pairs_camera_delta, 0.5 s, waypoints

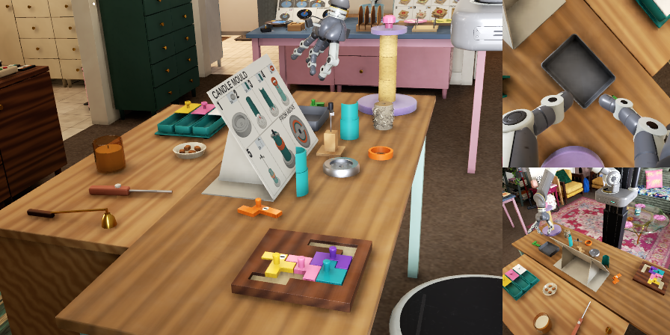R 216 -312 1888, -28 91 30, -39 -39 83, 35, tips 0 -30 176, 30 124 157, 0 28 178, -30 125 157. Base. Camera 613, -6 -92 -38

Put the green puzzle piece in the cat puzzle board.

position x=+3 y=+25 z=+167 rotation rx=+1.6 ry=+7.1 rz=+0.0 grip=+1 thumb thumb_x=+0 thumb_y=+0 thumb_z=+0 index index_x=+0 index_y=+0 index_z=+1 middle middle_x=+0 middle_y=+0 middle_z=+0 ring ring_x=+0 ring_y=+0 ring_z=+0 | base forward=+0 left=+0 turn_left=+0.0
